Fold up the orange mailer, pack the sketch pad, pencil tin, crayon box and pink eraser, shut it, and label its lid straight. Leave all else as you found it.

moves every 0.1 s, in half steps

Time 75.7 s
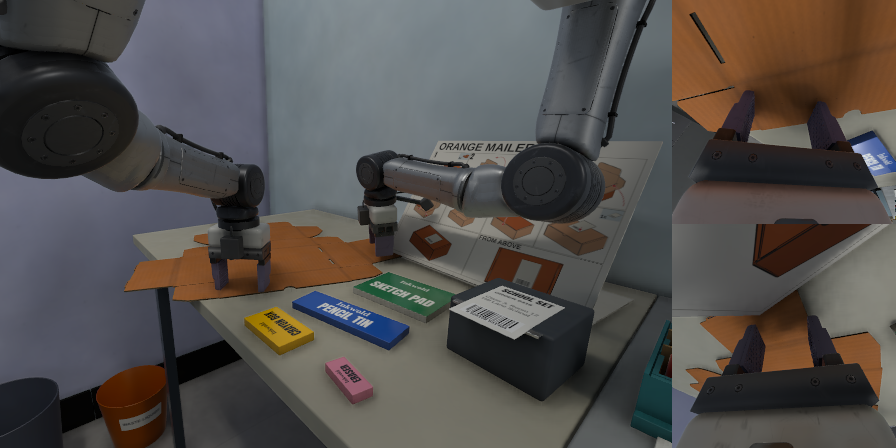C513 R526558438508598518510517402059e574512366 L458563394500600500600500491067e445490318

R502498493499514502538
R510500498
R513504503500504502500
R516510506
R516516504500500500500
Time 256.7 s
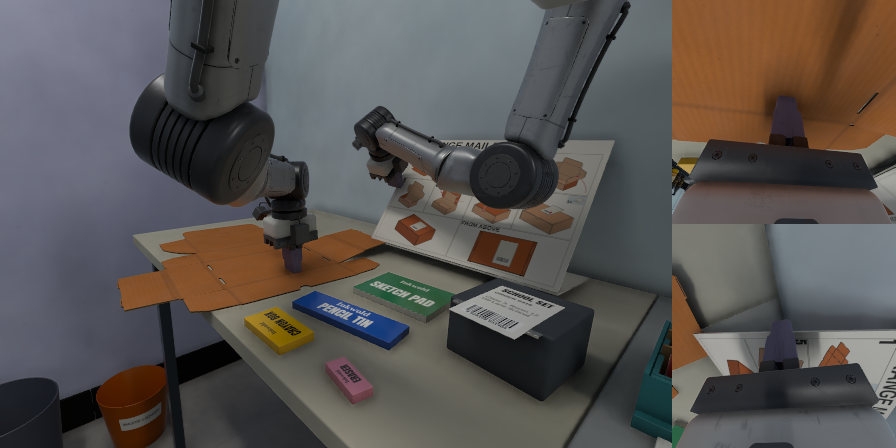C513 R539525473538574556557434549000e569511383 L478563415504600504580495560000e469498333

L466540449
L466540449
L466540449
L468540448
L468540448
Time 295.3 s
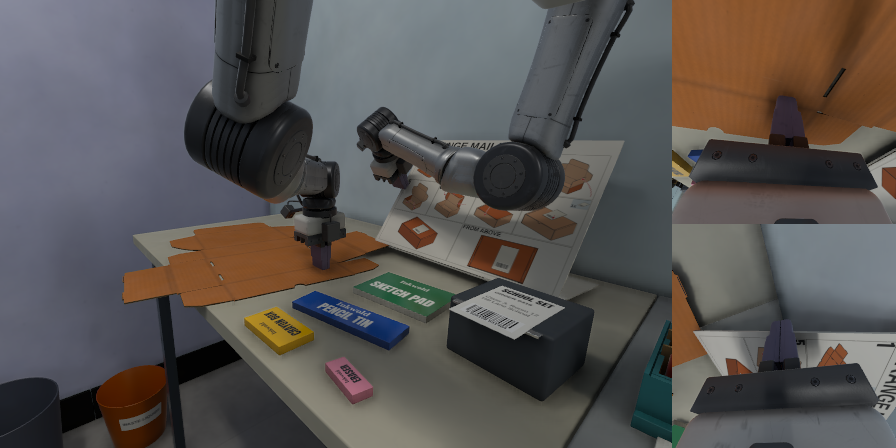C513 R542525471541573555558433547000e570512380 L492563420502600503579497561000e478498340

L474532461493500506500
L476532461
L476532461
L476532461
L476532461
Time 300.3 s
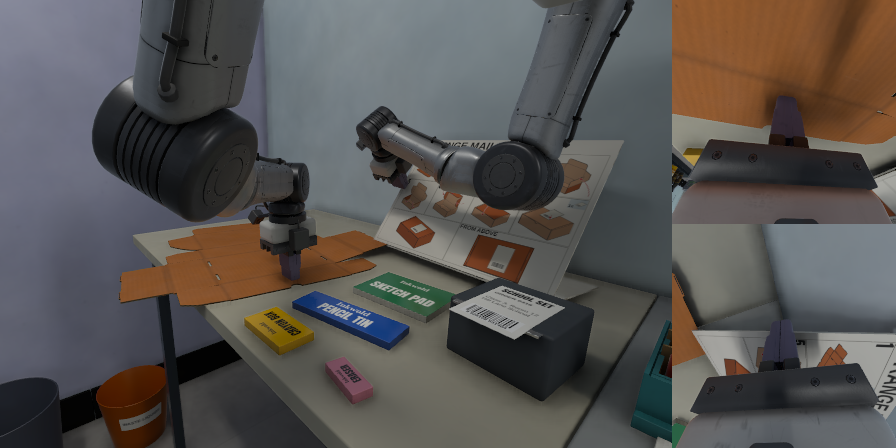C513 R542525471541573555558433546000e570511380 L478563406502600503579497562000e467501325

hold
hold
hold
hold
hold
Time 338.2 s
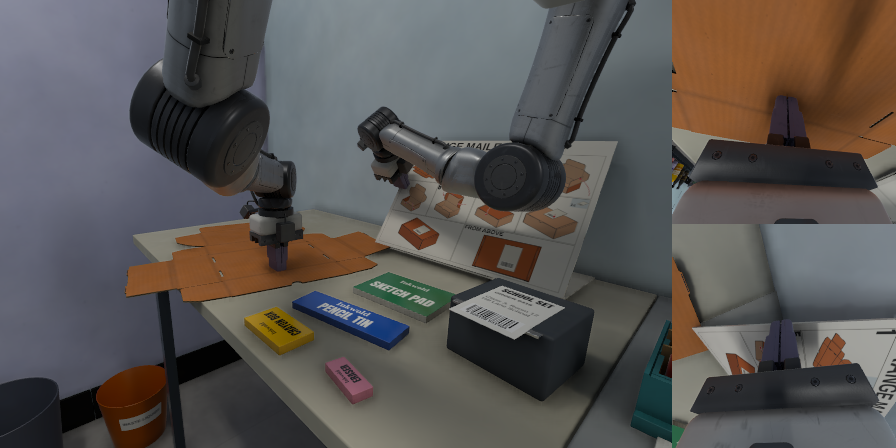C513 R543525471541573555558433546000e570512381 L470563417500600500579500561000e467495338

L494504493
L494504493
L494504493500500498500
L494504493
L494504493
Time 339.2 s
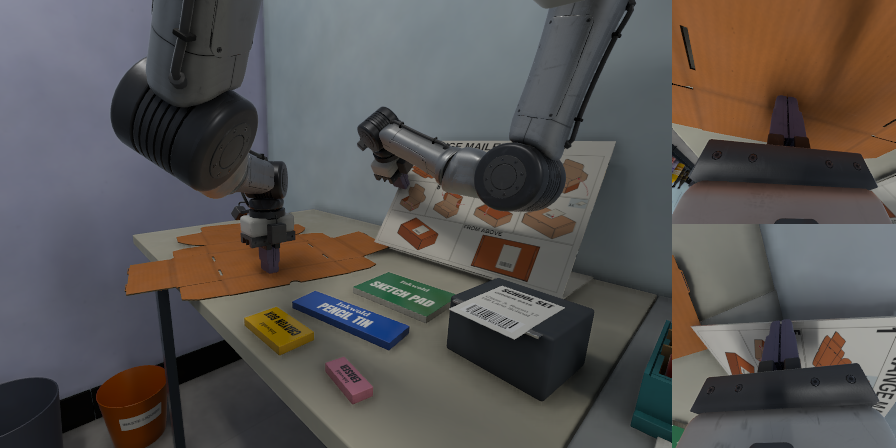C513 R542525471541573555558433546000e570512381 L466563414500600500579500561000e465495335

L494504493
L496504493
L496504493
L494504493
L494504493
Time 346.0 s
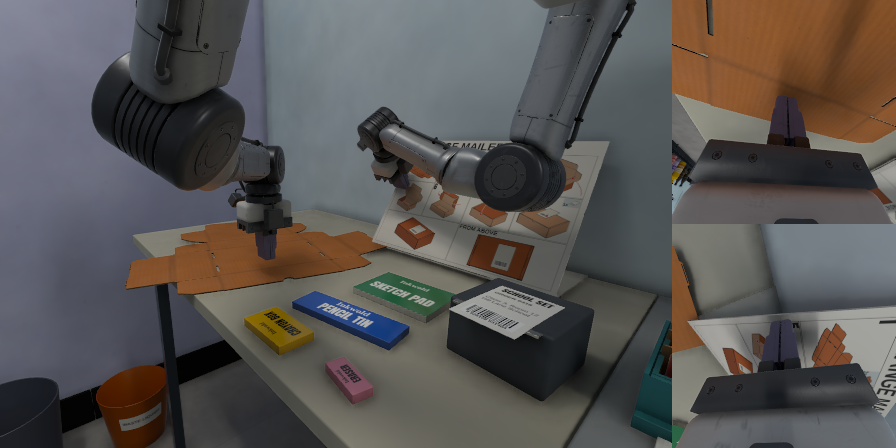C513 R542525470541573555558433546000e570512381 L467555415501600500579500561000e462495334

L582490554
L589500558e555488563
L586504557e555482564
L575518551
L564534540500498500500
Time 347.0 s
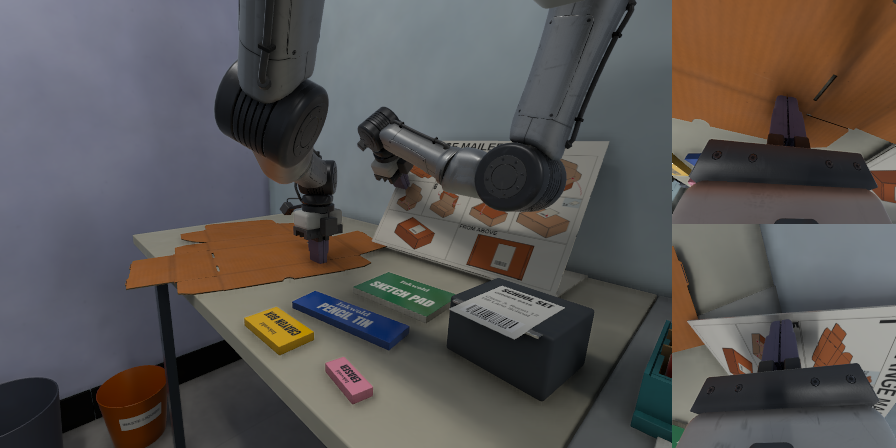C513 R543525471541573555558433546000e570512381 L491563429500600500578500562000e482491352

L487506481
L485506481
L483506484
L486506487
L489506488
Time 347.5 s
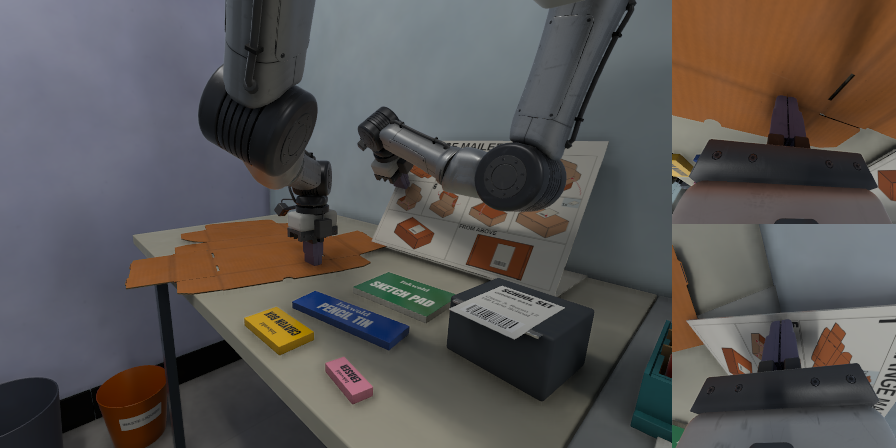C513 R543525471541573555558433546000e570512381 L488563426501600501578499562000e479493348

L491506488
L493504489
L494504491
L494504491
L494504491
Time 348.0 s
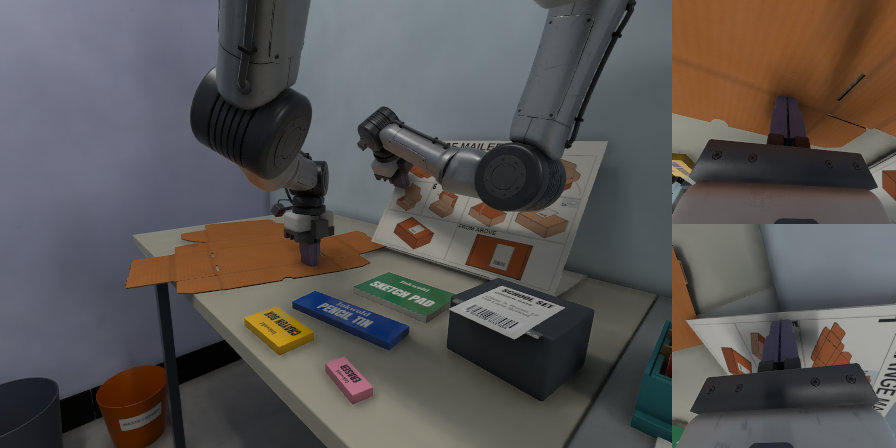C513 R543525471541573555558433546000e570512381 L486563425500600500578499562000e478494347

L493504489
L493504489
L494504491
L494504491
L494504491
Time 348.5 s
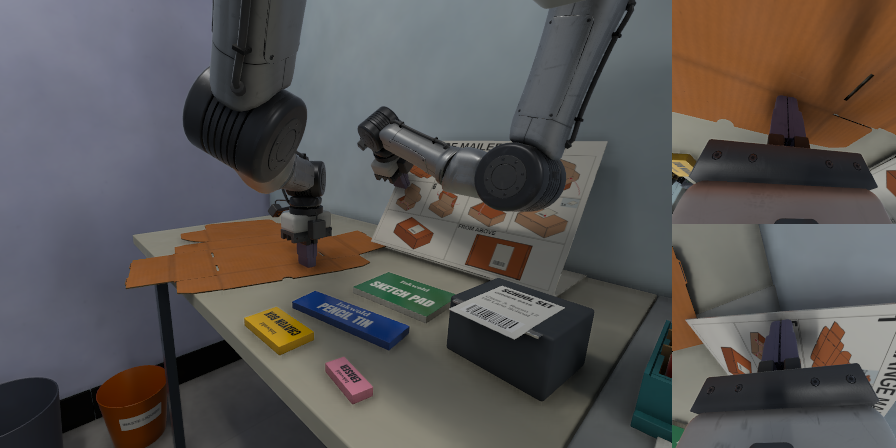C513 R543525471541573555558432546000e570512381 L485563424500600500578499562000e476494345

L493504489
L493504489
L491504490
L491504490
L491504490
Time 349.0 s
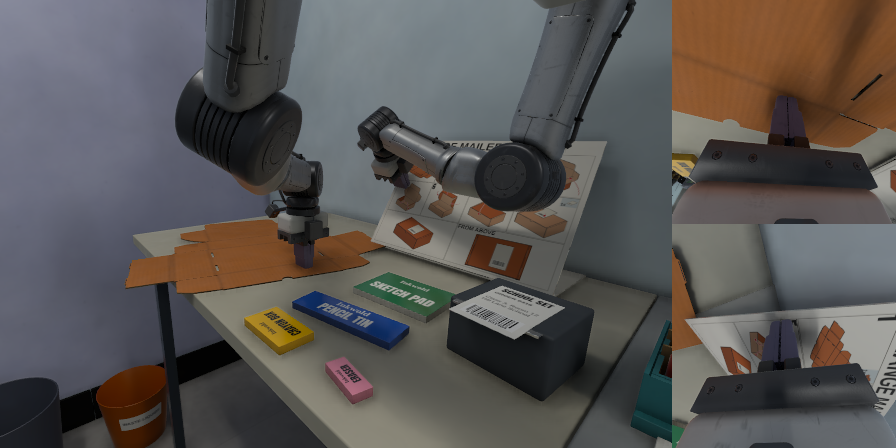C513 R543525471541573555558432546000e570512381 L483563422501600500578499562000e475495344

L494504491
L494504491
L493504489
L491504490
L491504490
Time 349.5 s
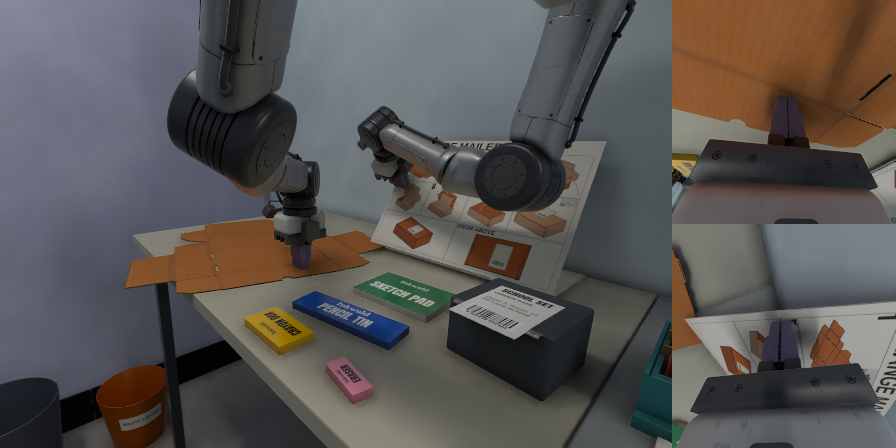C513 R543525471541573555557432546000e570512381 L482563421501600500578499562000e474495342

L494504491
L494504491
L494504491
L493504489
L494504491
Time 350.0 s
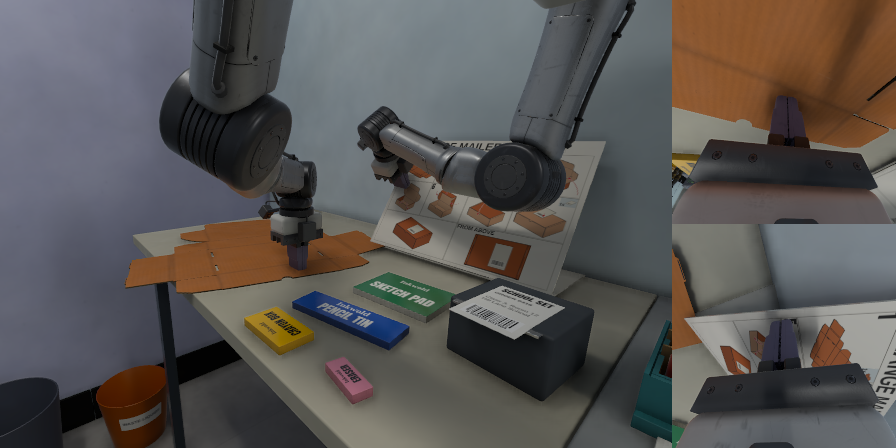C513 R543525471541573555557432546000e570512381 L480563420500600500578499562000e473496341

L494504491
L494504491
L493504489
L493504489
L493504489
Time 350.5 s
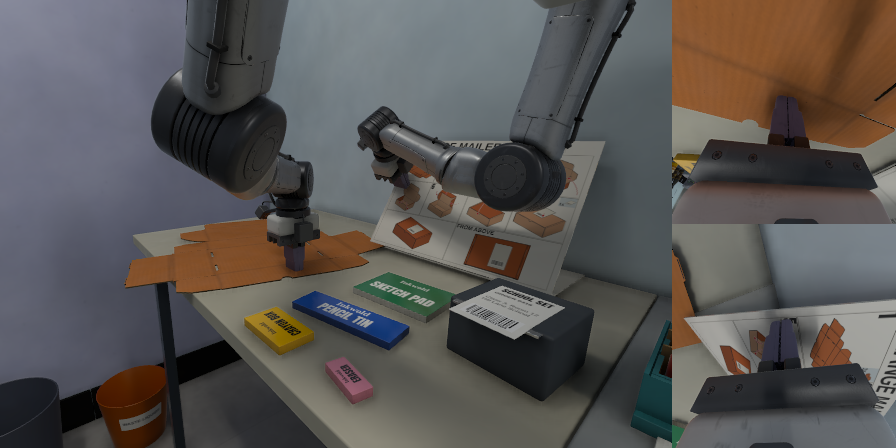C513 R543525471541573555558432546000e570512381 L479563418500600500578499562000e472496339

L494504491
L494504491
L494504491
L494504491
hold
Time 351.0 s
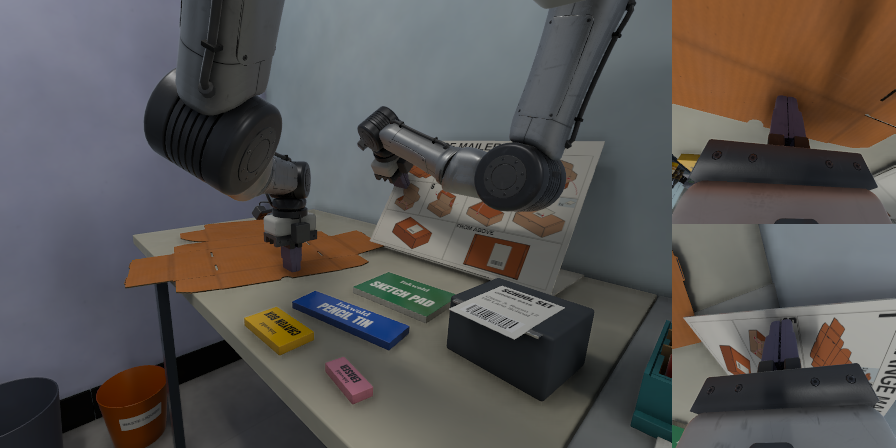C513 R543525471541573555558432546000e570512381 L477563417500600500578499562000e471497338

L499504494
hold
hold
hold
hold
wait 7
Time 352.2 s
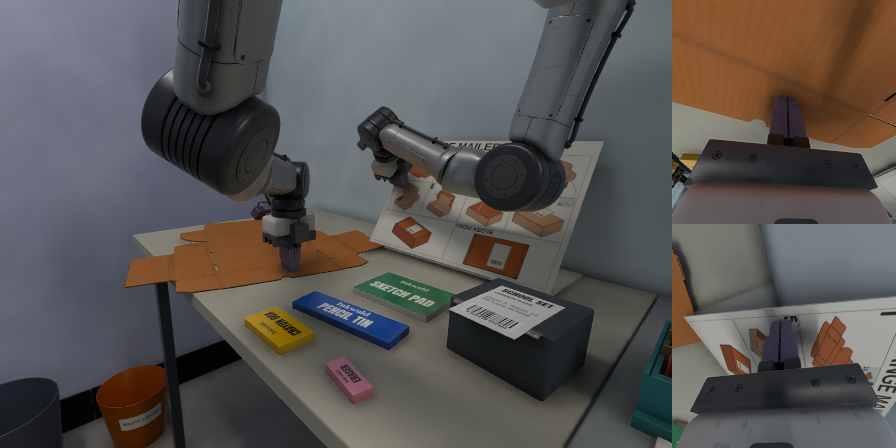C513 R542525471541573555558433546000e570512381 L477563416500600500578500563000e470497337

hold
hold
hold
hold
hold
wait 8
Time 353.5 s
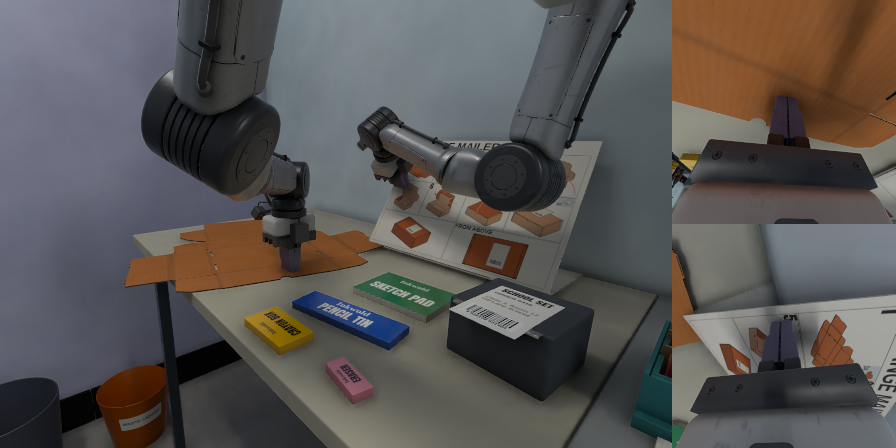C513 R542525471541573555558433546000e570512381 L477563416500600500578500563000e470497337

hold
hold
hold
hold
hold
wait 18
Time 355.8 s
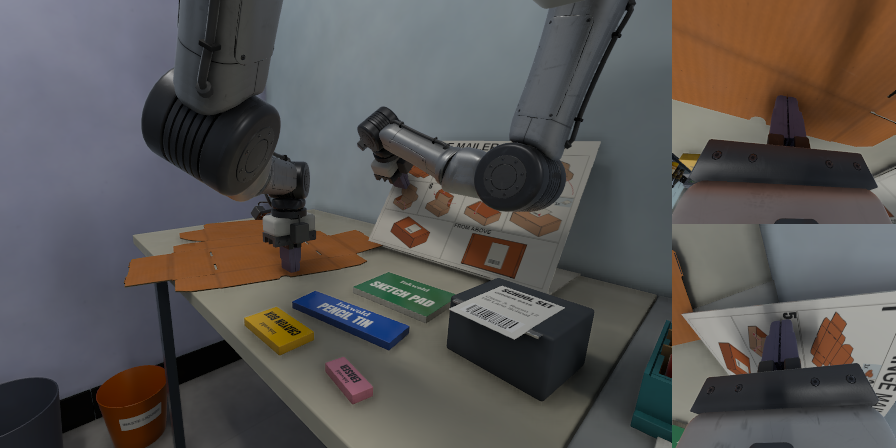C513 R542525471541573555558433546000e570512381 L477563416500600500578500562000e470497337

L501502498
L501492504
L503478514500500500500
L509458535505500503500
L518448555510502506500e503478536
L528462578513502509500e521470561
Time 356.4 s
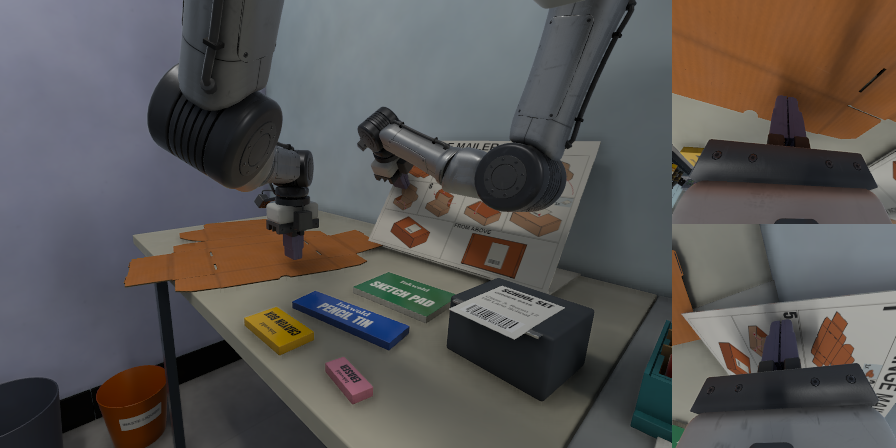C513 R543525470541573555558433546000e570512381 L479556422498600503578499562000e470494341

L534486593511502510500e545462580
L535516590511502510500e562460583
L529532575513502509500e567458576
R504506501 L518536539e551472547
R505508503 L511530510e528488520
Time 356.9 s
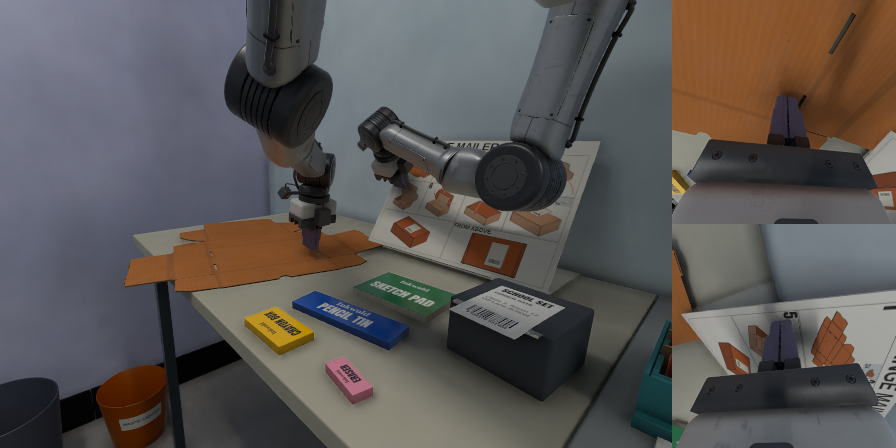C513 R543525471541573555558433546000e570512381 L486559442491599512579500561000e484485360

R507508504 L504526491500500500500
R507508504 L502520485498500499500
L504512483497500497500
L503508479495500495500
R507510502 L501508473
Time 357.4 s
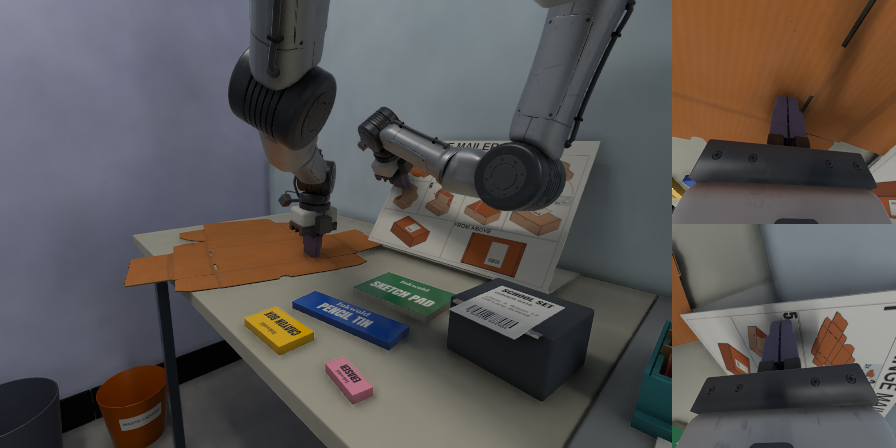C513 R543525471541573555558433546000e570512381 L486562439493599510579499561000e484486358

L501508471495500497500
L501508471495500497500
L501508471493500496500
L501508471493500496500
L501508471493500496500
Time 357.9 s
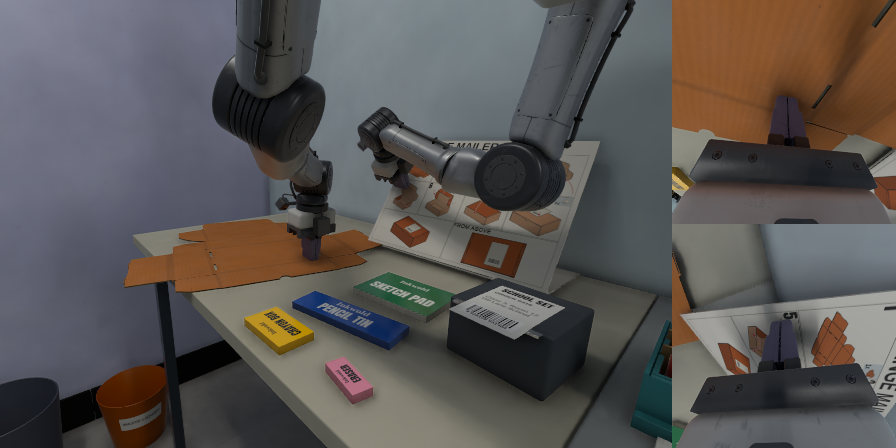C513 R543525471541573555558432546000e570512381 L486563433496600506579500561000e481490353

L501508473495500497500
L501508471495500497500
L501508471495500497500
L501508471493500496500
L502508468493500496500
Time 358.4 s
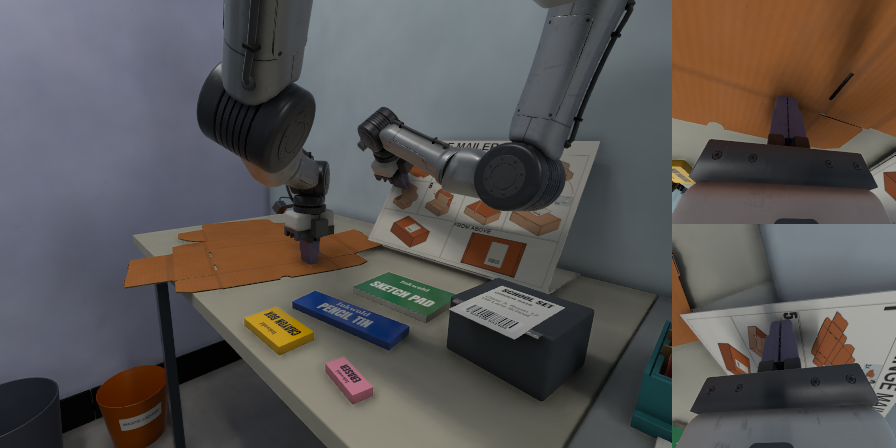C513 R543525471541573555558432546000e570512381 L486563428498600503579499561000e479492349

L501508471
L499506478496500499500
L498506484
L497506486
L495506487
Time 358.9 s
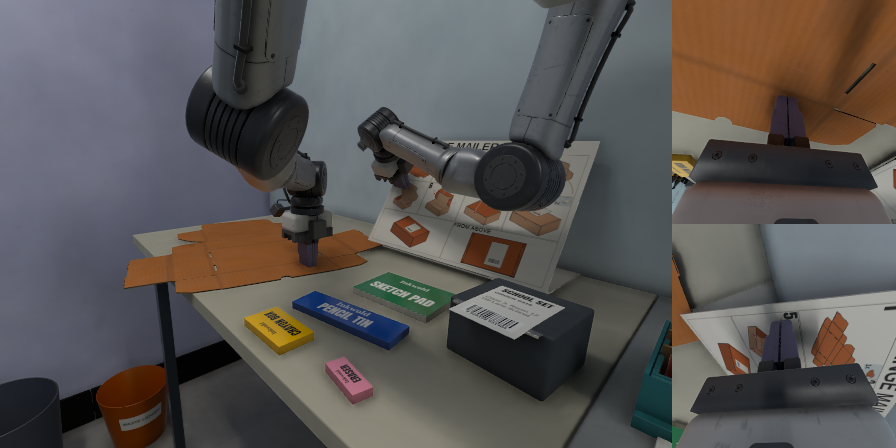C513 R543525471541573555558432546000e570512381 L485563424500600500579500561000e477494346

L493506489
L493506489
L493506489
L493506487
L491506488
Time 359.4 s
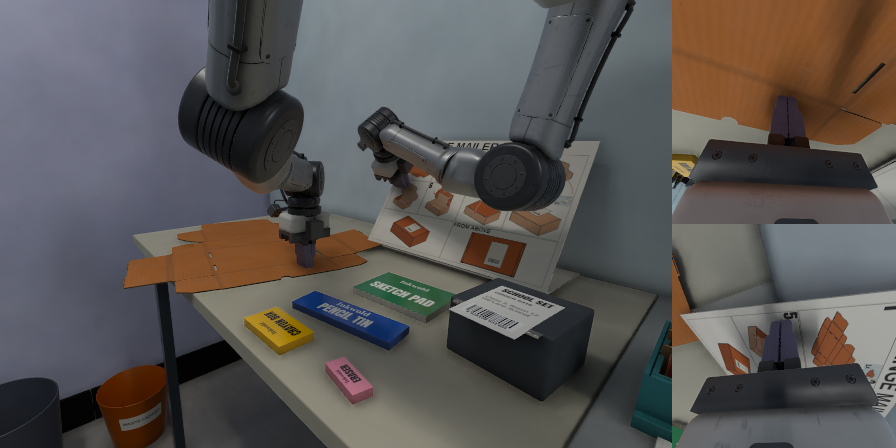C513 R543525471541573555558433546000e570512381 L484563423500600500579500561000e476495344

L491506490
L491506490
L493506487
L493506487
L493506489
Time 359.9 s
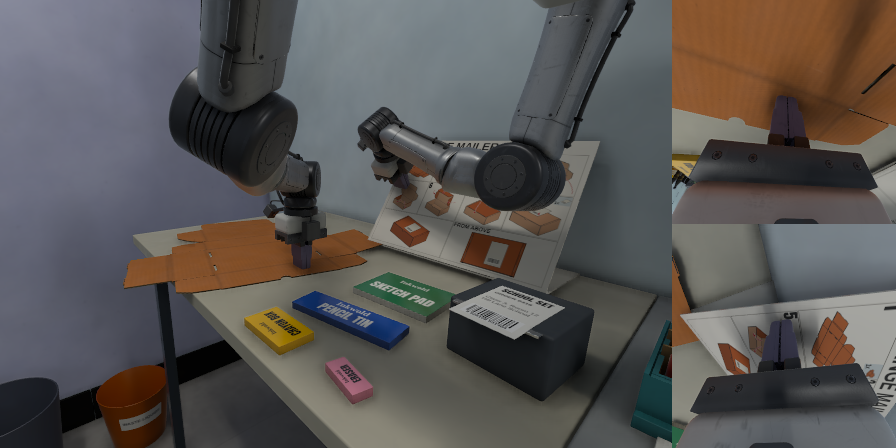C513 R543525471541573555558432546000e570512381 L482563421500600500579500561000e474495342

L493506489
L493506489
L493506489
L493506489
L493506487
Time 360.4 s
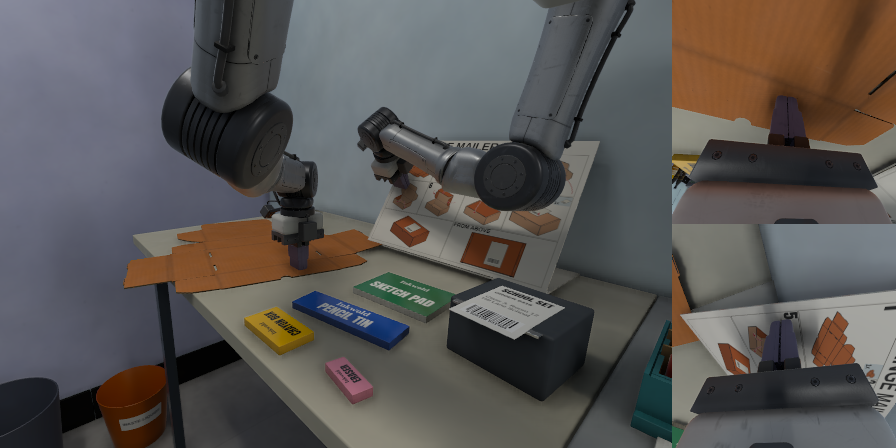C513 R543525471541573555558432546000e570512381 L481563420500600500579500561000e473496341

L493506487
L493506489
L493506489
L493506489
L493506487
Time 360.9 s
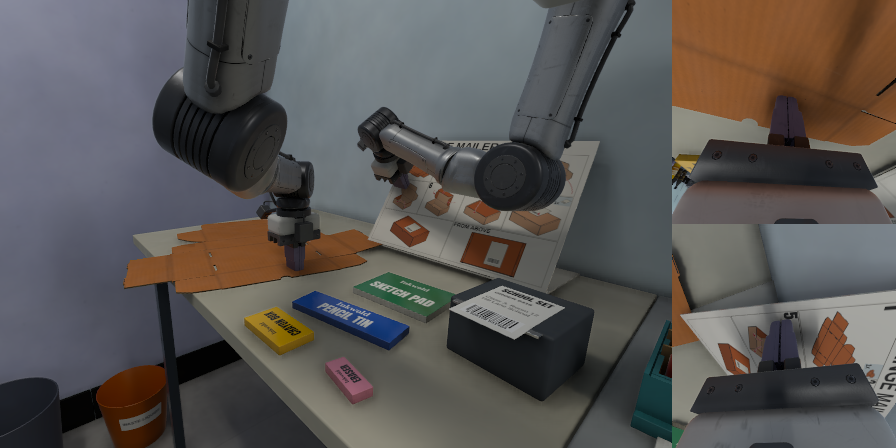C513 R543525471541573555558432546000e570512381 L479563418500600500579500561000e472496339

L495506487
L495506489
hold
L498506492
hold
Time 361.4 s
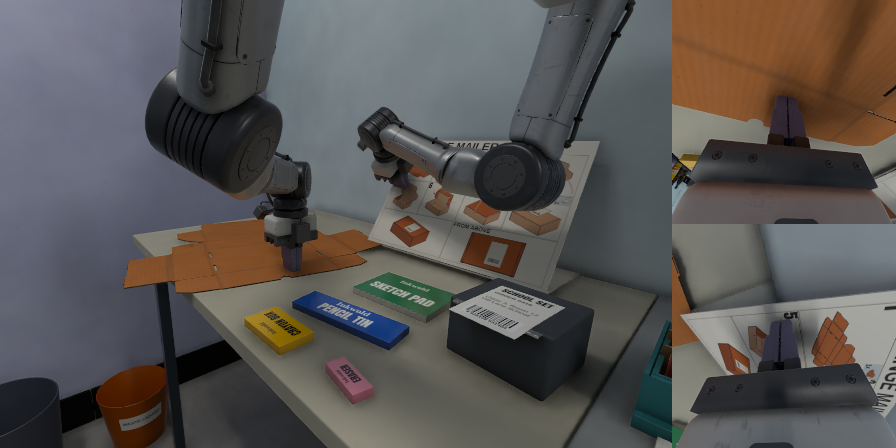C513 R543525471541573555558433546000e570512381 L477563417500600500579500561000e471496338

hold
hold
hold
hold
hold
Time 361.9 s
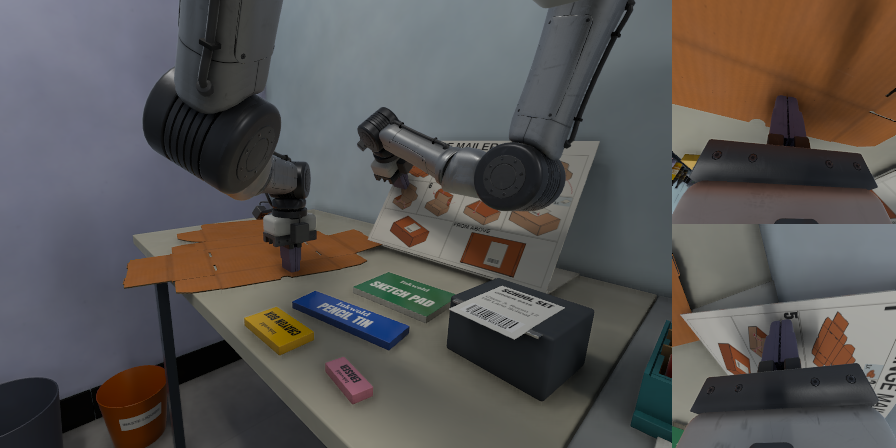C513 R542525471541573555558433546000e570512381 L477563417500600500579500561000e471496338

hold
hold
hold
hold
hold
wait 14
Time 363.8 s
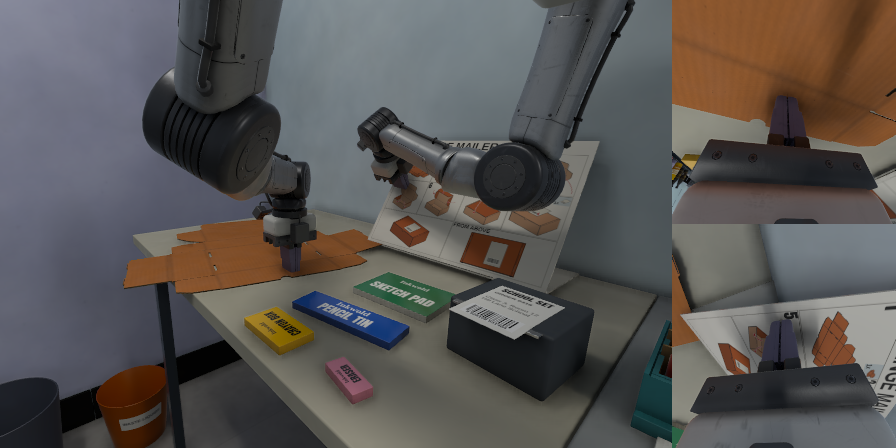C513 R542525471541573555558433546000e570512381 L477563417500600500579500561000e471496338

hold
hold
hold
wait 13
L505494503
L509482512
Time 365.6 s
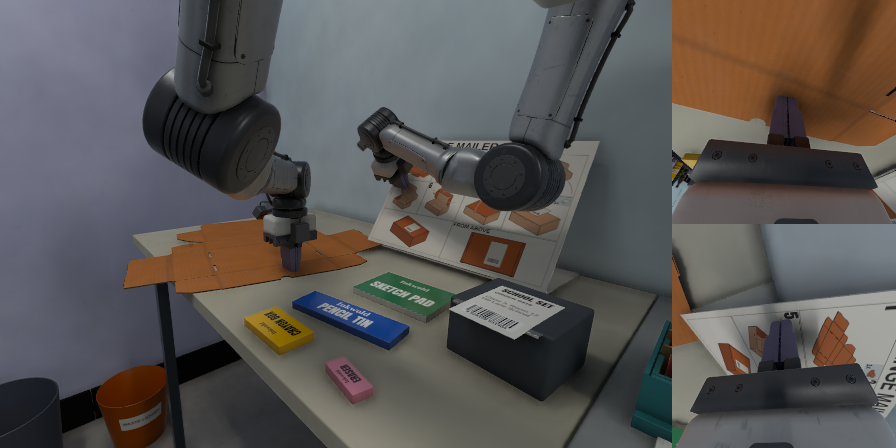C513 R542525471541573555558433546000e570512381 L477562417500600500579500561000e471496338

L530470544507500502500
L550472574512500507500
L561498588513500511500
L557526579513500509500
L538536544508500506500
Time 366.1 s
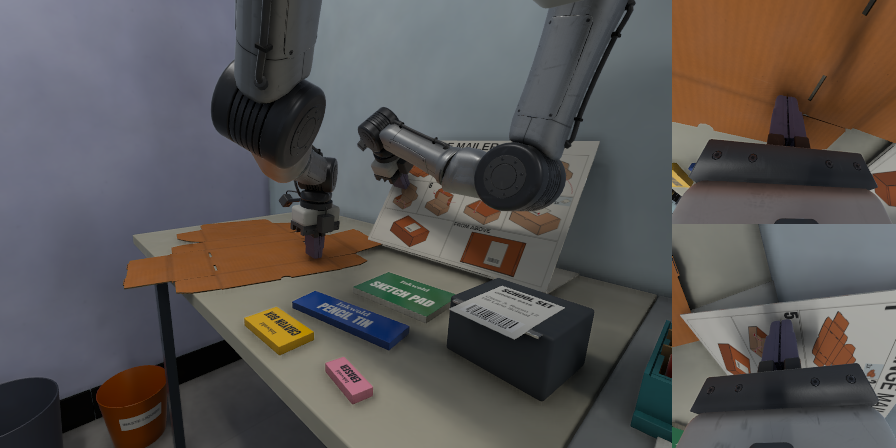C513 R543525471541573555558432546000e570512381 L489562435494599509579500561000e481491352

R510512500 L517530512
L504524491500500500500
R512512499 L506530484
L507532478497498497500
L507532471
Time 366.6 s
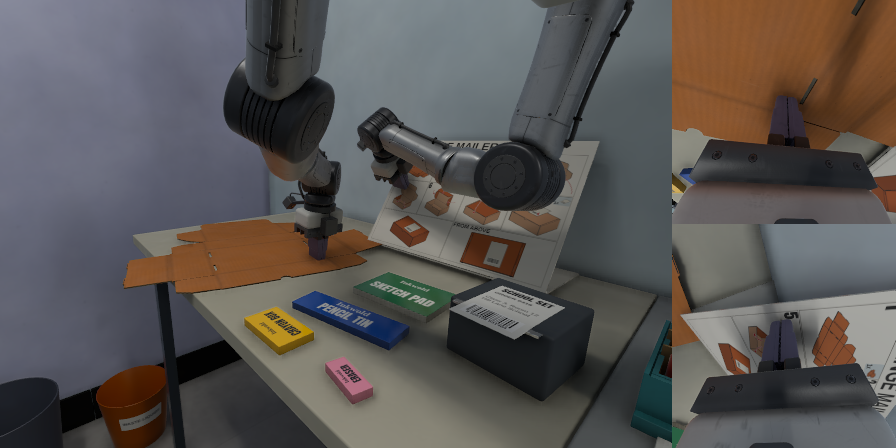C513 R542525471541573555558432546000e571512381 L489563435494599509579499561000e485490354

L506532467
L507532461496500499500
L506532457493500498500e489512482
L505532453
L502532452491498498500
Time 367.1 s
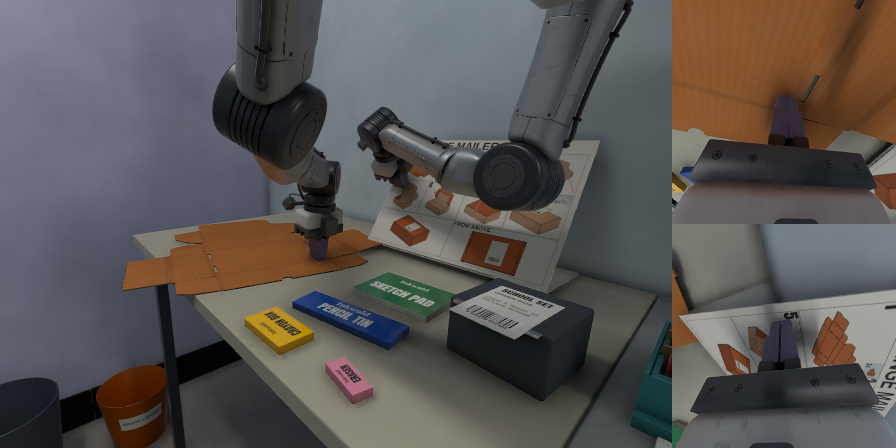C513 R543525471542573555558432546000e570512380 L490563433495599509579498561000e482491351

L502532452
L502532452491500498500
L500532452491500498500
R510516500 L500532452491500498500
L500532451491500498500
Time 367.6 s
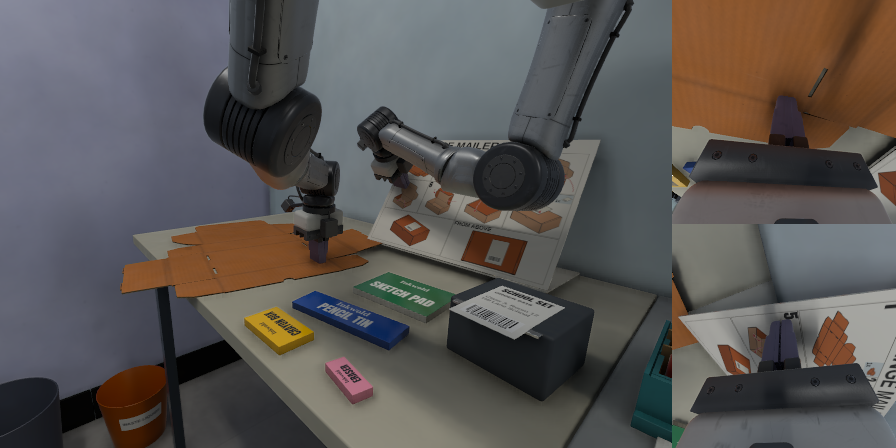C513 R543525471542573555558432546000e570512380 L490563430497600507579498561000e481493348

L500532451491500498500
L498532451489500499500
L498532451
L498532451491500498500
L498532451491500498500
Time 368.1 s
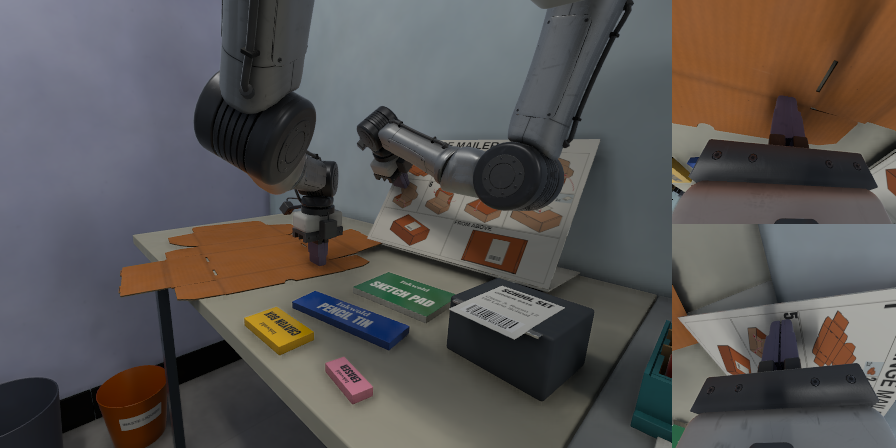C513 R542525471542573555558432546000e570512380 L491563426499600505579498561000e479495345

L498532451
L496532451490500500500
L496532451
L495532454492500500500
L491532457
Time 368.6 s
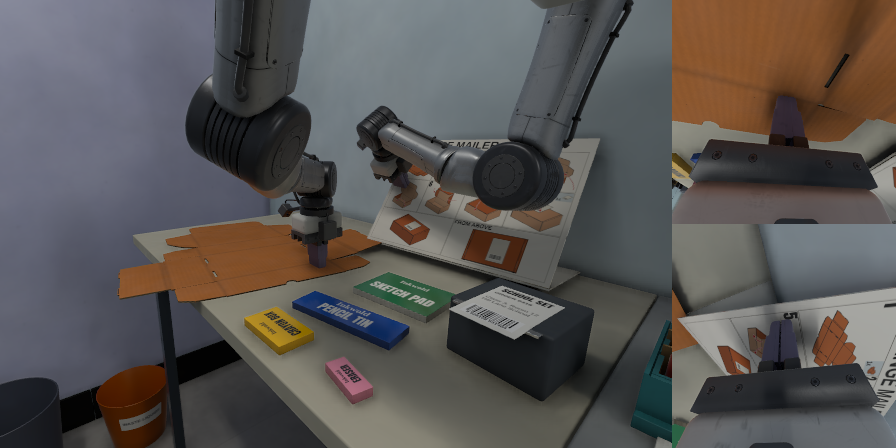C513 R542525471542573555558432546000e570512380 L491563423501600503579497561000e478496343

L489532457
L488530460
L486532460
L484530461
L484530461
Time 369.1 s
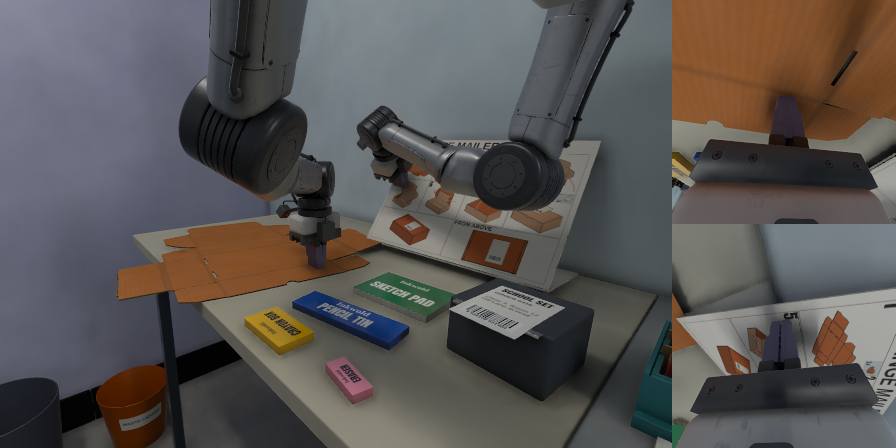C513 R542525471542573555558432546000e570512380 L490563421502600503579497561000e477497341

L482530461
L483530463
L481530464
L481530464
L481530464
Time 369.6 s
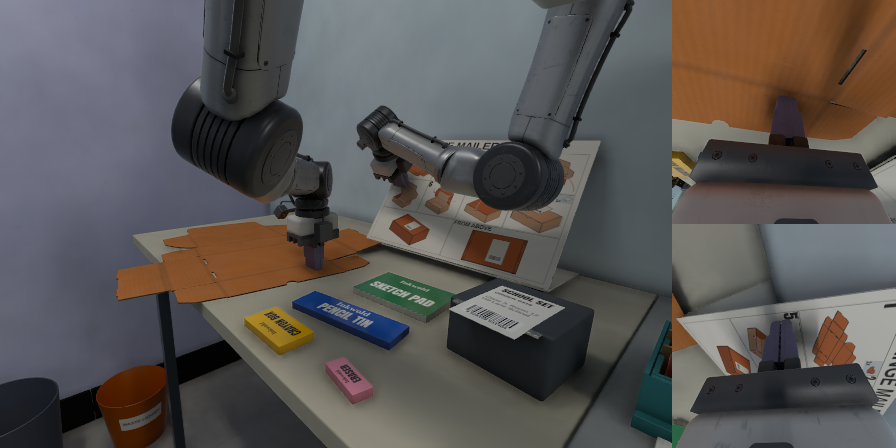C513 R542525471541573555558432546000e570512380 L489563420502600503579497561000e476498339

L480530462
L478530462
L478530462
L478530462
L478530462
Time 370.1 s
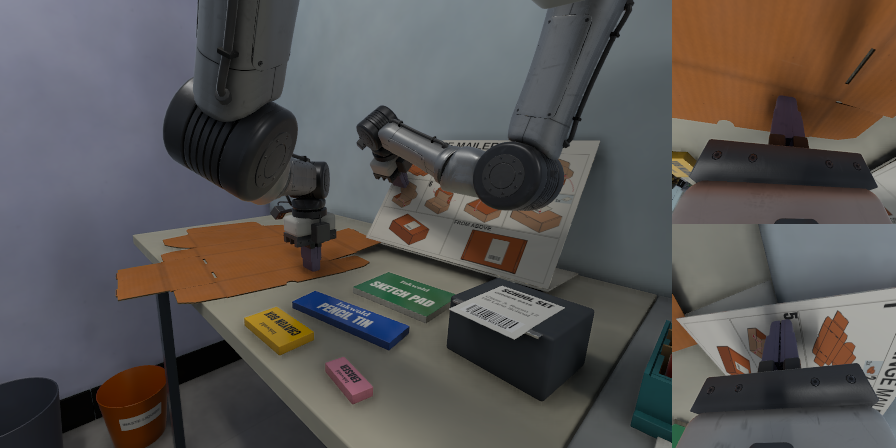C513 R542525471541573555558432546000e570512380 L488563418502600503579496561000e475498337

L478530462
L478530462
L479530464
hold
L482530468
